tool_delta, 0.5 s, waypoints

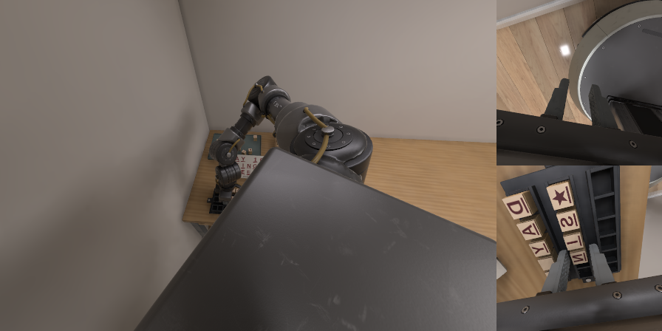R -101 688 337, -14 99 1, -7 0 -100, 30. L -154 1093 -277, 0 100 -1, 53 0 85, 30. Base. Head -58 53. Camera 1572, 0 79 61, 100 0 0

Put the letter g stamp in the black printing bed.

R497500477500500500500 L500500500 B500500500
